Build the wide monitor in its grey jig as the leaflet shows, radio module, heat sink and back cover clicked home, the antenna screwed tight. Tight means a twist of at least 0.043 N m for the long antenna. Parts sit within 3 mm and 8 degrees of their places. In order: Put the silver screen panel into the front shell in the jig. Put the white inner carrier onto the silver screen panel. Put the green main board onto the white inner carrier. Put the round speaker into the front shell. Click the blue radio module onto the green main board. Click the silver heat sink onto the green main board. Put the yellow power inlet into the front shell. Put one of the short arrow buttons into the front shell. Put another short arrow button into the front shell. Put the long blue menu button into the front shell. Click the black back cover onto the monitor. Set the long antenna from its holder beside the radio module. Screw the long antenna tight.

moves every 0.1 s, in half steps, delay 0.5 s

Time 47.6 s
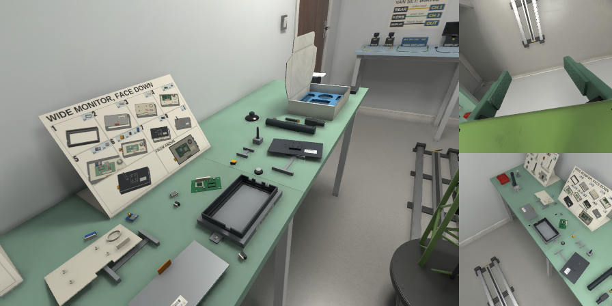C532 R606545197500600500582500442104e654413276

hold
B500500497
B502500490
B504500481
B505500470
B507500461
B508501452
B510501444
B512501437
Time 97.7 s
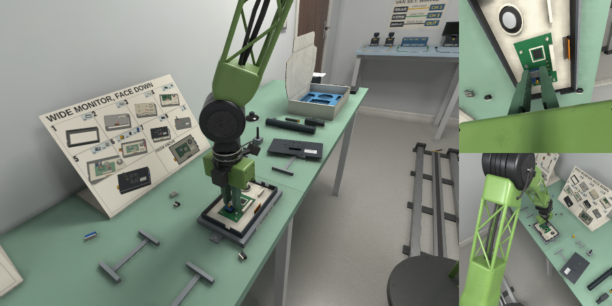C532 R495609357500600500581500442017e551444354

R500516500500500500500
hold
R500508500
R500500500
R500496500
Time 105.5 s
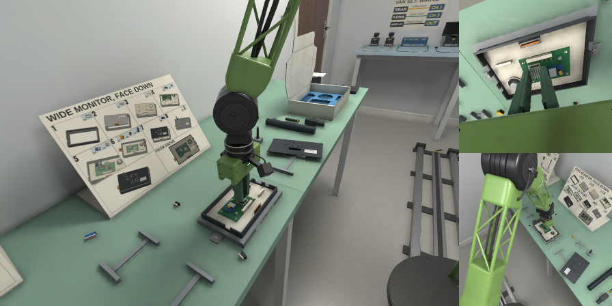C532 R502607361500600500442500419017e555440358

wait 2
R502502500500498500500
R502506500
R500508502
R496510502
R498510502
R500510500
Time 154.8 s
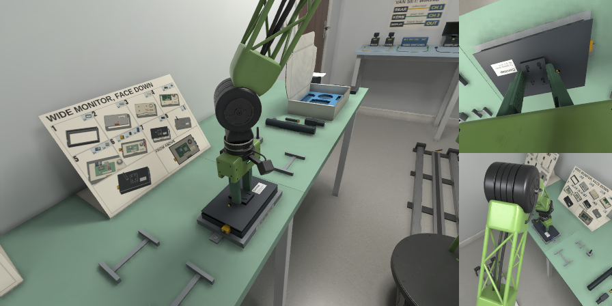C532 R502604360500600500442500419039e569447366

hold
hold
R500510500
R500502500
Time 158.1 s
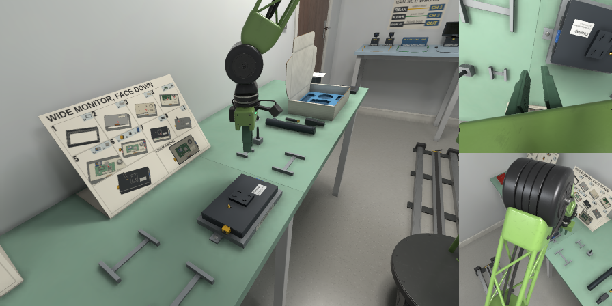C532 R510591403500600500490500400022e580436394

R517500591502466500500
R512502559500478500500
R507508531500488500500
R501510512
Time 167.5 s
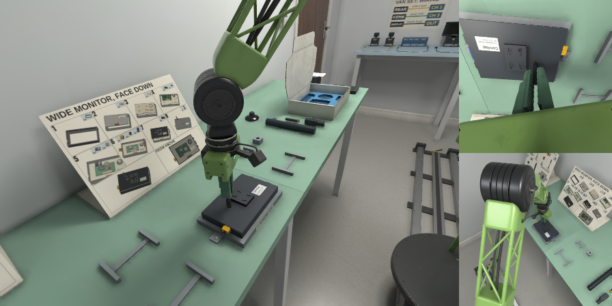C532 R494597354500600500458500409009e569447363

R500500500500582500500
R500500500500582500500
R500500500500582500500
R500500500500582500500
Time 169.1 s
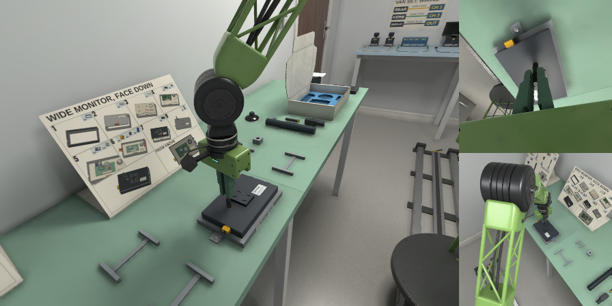C532 R494598354500600500427500568009e569447363

R500500500500436500500
R500500500500422500500
R500500500500418500500
R500500500500418500500
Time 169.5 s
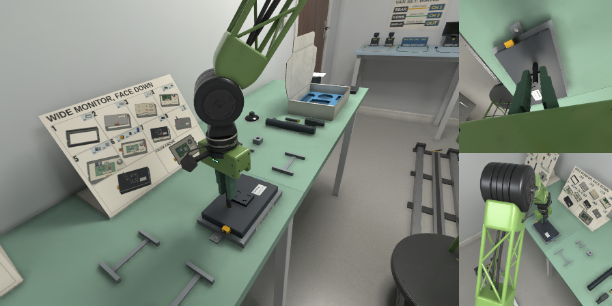C532 R494598354500600500426500567017e569447363

R500500500500418500500
R500500500500418500500
R500500500500418500500
R500500500500418500500
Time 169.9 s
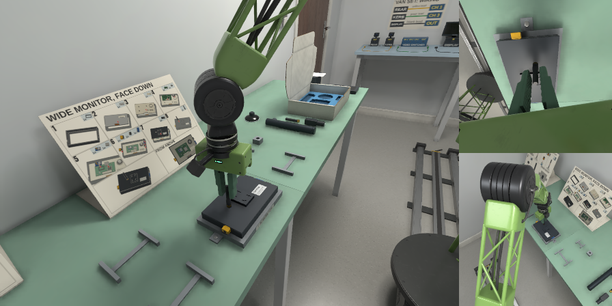C532 R494598354500600500404500528017e569447363

R500500500500418500500
R500500500500418500500
R500500500500418500500
R500500500500418500500
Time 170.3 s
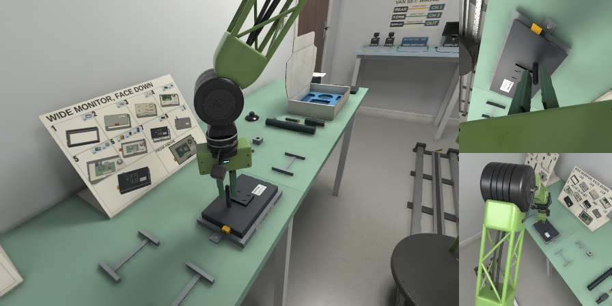C532 R494598354500600500408500461017e569447363

R500500500500418500500
R500500500500418500500
R500500500500418500500
R500500500500418500500
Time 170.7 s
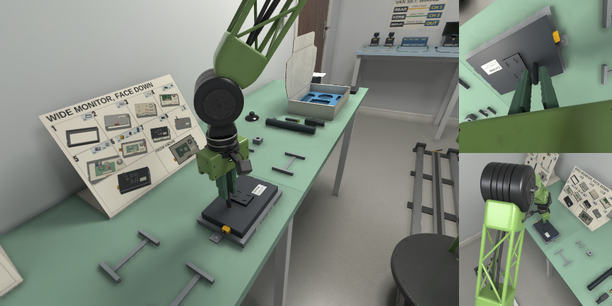C532 R494598354500600500447500415017e569447363

R500500500500418500500
R500500500500418500500
R500500500500420500500
R500500500500420502500
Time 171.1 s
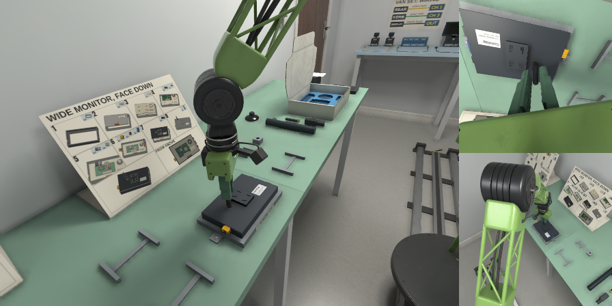C532 R494598354500600500505500400017e569447363

R500500500500418502500
R500500500500418500500
R498500500500418500500
R500500500500418500500
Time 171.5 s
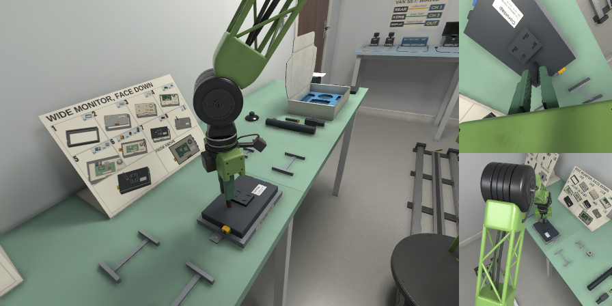C532 R494598354500600500555499416017e569447363

R500500500502418500500
R500500500502418500500
R500500500500418500500
R500500500500418500500
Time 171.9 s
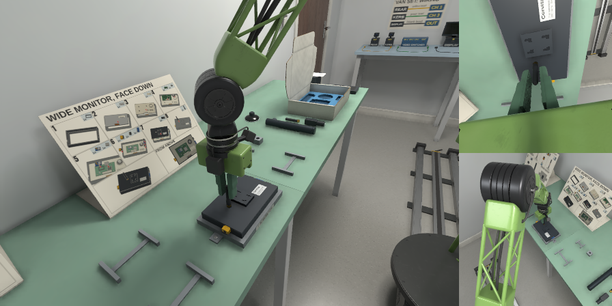C532 R494598354500600499593500462017e569447363

R500500500500418500500
R500500500500418500500
R500500502500418500500
R500500500500436500500
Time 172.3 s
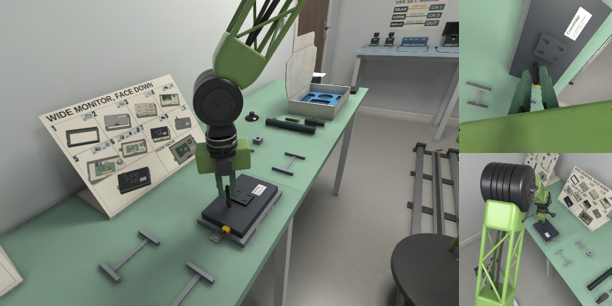C532 R493598354500600500596500529017e569447363

R500500500500470500500
hold
R500500500500500500500
R500500500500500500490
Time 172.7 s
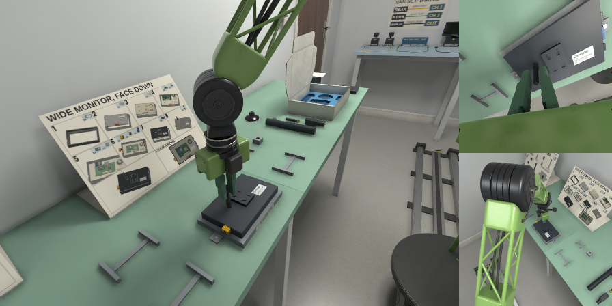C532 R493598354500600500562500579017e569447363

hold
hold
hold
hold
R500500500500500500497
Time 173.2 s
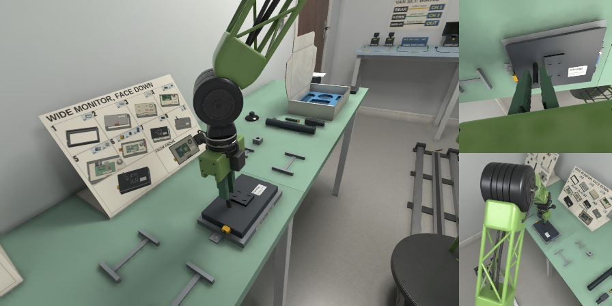C532 R493598354500600500550500586017e569447363

R500500500500518500500
R500500500500550500500
R500500500500574500500
R500500500500582500500
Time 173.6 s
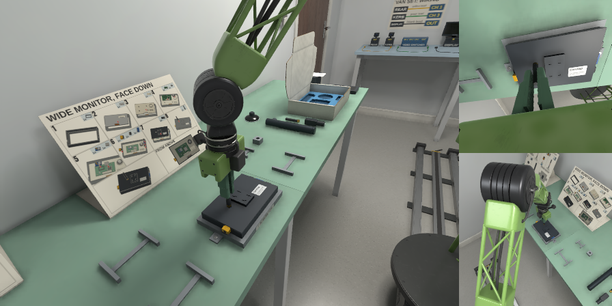C532 R493598354500600500550500586009e569447363

R500500500500582500500
R500500500500582500500
R500500500500582500500
R500500500500582500500
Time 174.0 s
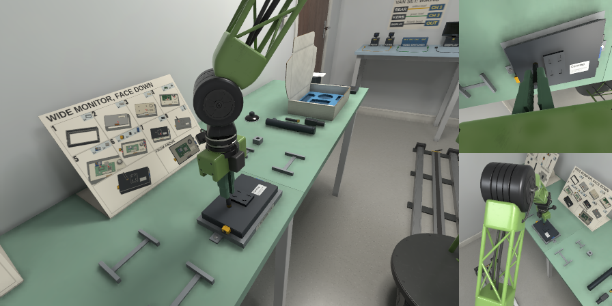C532 R494598354500600500569500572009e569447363

R500500500500582500500
R500500500500582500500
R500500500500582500500
R500500500500582502500
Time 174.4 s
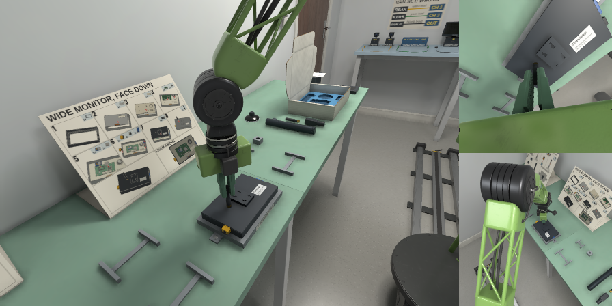C532 R494598354500600500598500519009e569447363

R500500500500582502500
R500500500500582500500
R498500500500582500500
R498500500500582500500
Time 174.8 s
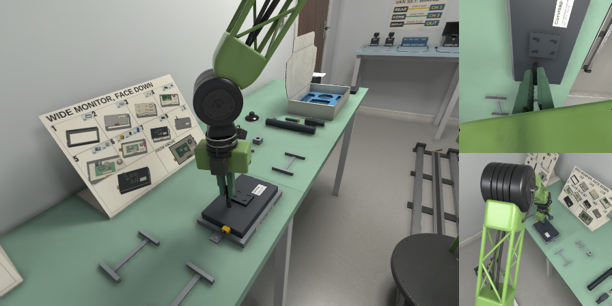C532 R494598354500600500592500460009e569447363

R500500500500582500500
R500500500500582500500
R500500500500580500500
R500500500500580500500
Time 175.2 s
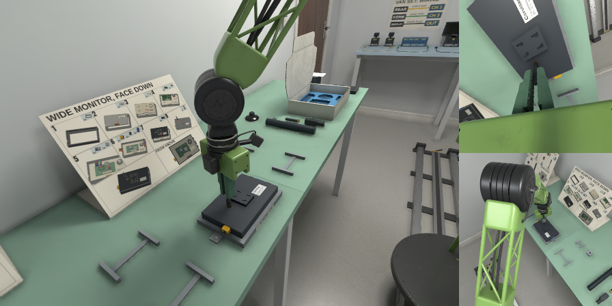C532 R494598354500600500552500415009e569447363

R500500500500582500500
R500500500500582500500
R500500500500582500500
R500500500500582500500
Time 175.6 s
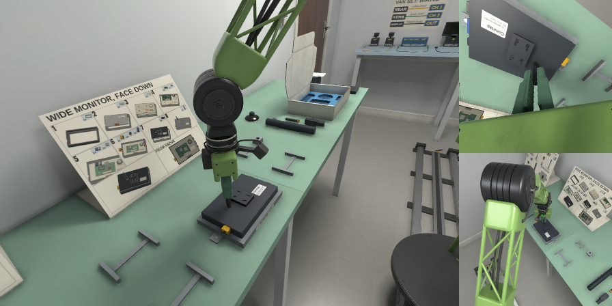C532 R494598354500600500487500401009e569447363

R500500500500582500500
R500500500500582500500
R500500500500582500500
R500500500500582500500
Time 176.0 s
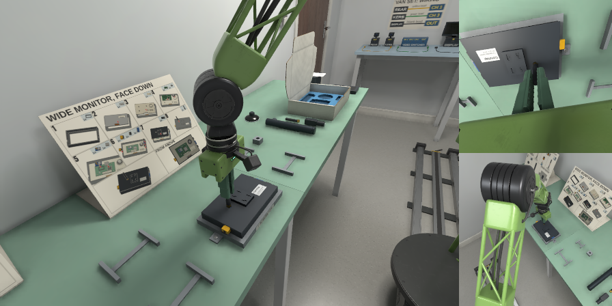C532 R494598354500600500439500421009e569447363

R500500500500582500500
R500500500500582500500
R500500500500582500500
R500500500500582500500
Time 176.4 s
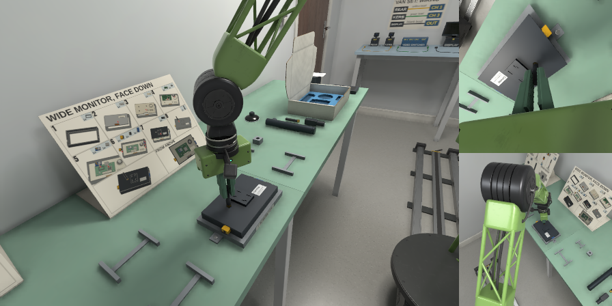C532 R494598354500600500402500478009e569447363

R500500500500576500500
R500500500500548500500
R500500500500518500500
hold
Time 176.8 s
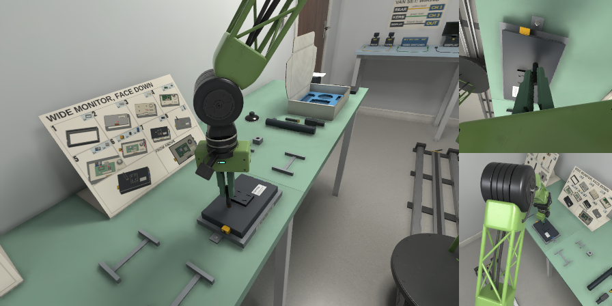C532 R494598354500600500405500531009e569447363

hold
R500500500500500500508
hold
hold
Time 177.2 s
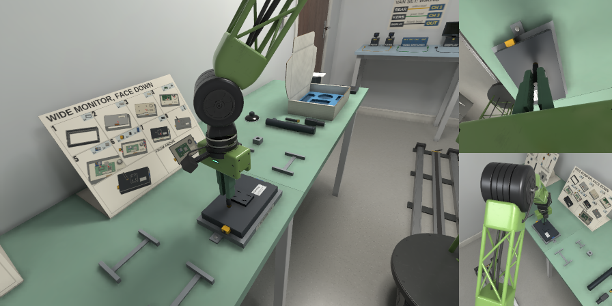C532 R494598354500600500427500568009e569447363

hold
R500500500500494500500
R500500500500466500500
R500500500500436500500
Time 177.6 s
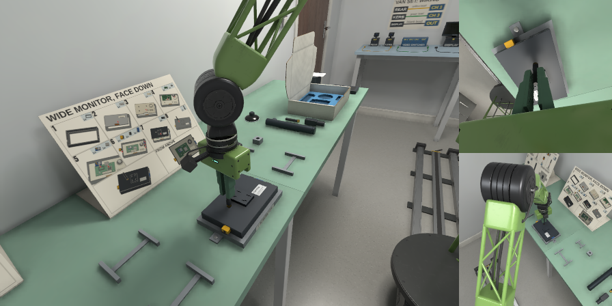C532 R494598354500600500427500569017e569447363

R500500500500420500500
R500500500500418500500
R500500500500418500500
R500500500500418500500
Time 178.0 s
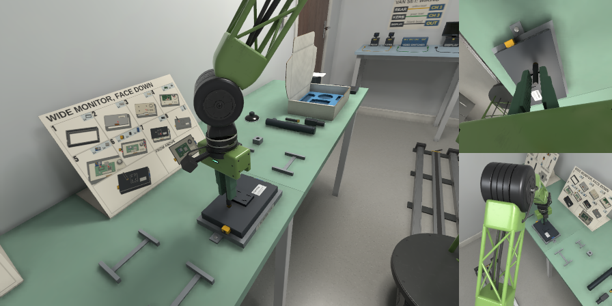C532 R494598354500600500417500556017e569447363

R500500500500418500500
R500500500500418500500
R500500500500418500500
R500500500500418500500
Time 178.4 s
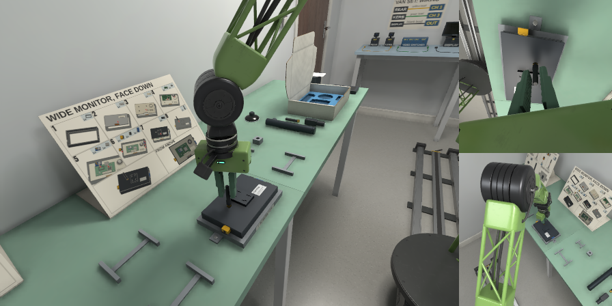C532 R494598354500600500400500498017e569447363

R500500500500418500500
R500500500500418500500
R500500500500418500500
R500500500500418500500
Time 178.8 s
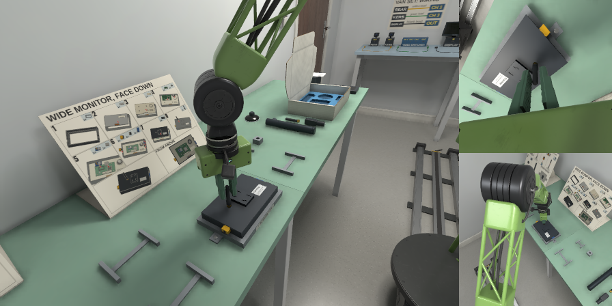C532 R494598354500600500415500448017e569447363

R500500500500418500500
R500500500500418500500
R500500500500418500500
R500500500500420500500
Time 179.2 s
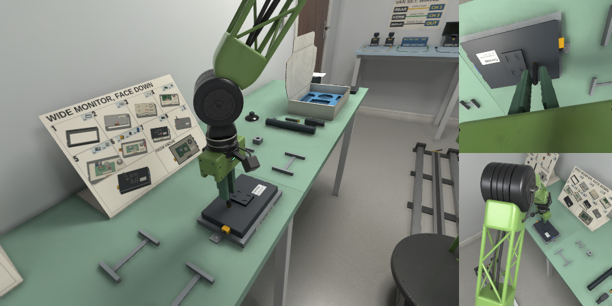C532 R494598354500600500460500408017e569447363

R500500500500420500500
R500500500500418500500
R500500500500418502500
R500500500500418502500
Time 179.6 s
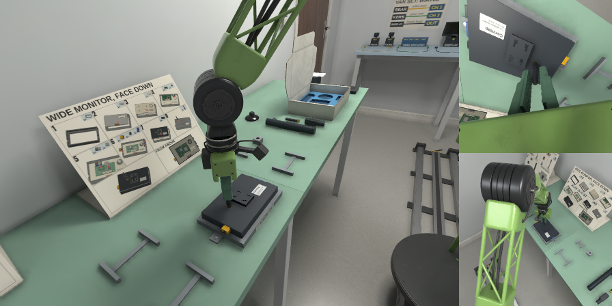C532 R494598354500600500520500402017e569447363

R500500500500418500500
R500500500500418500500
R500500500500418500500
R500498500500418500500
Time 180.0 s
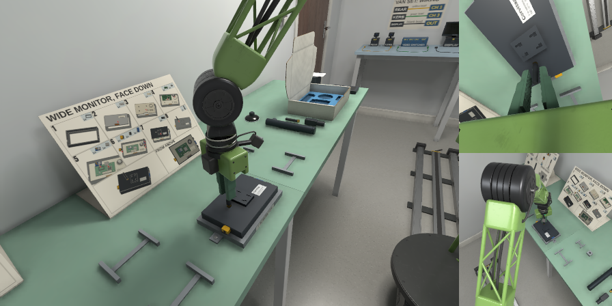C532 R494598354500600500577500436017e569447363

R500500500500418500500
R500500502500418500500
R500500500500418500500
R500500500500418502500
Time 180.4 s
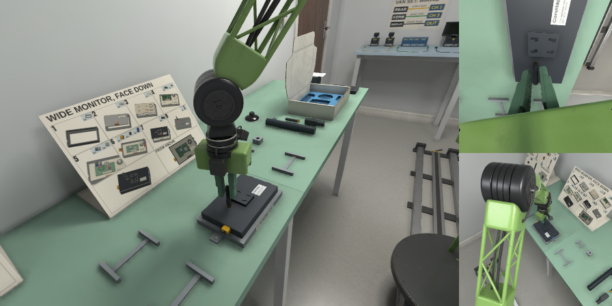C532 R494598354500600499599500484017e569447363

R500500500500418502500
R500500500500418500500
R500502500500436500500
R500500500500470500500
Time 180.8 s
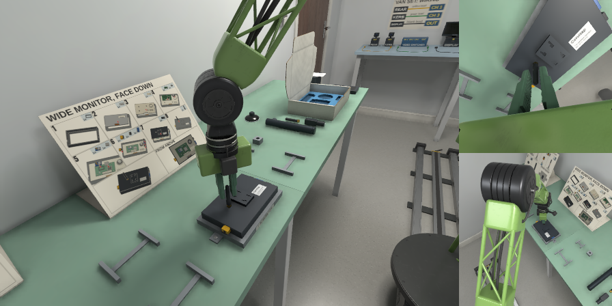C532 R493598354500600499590500543017e569447363

hold
R500500500500500500500
R500502500500500500490
R500500500
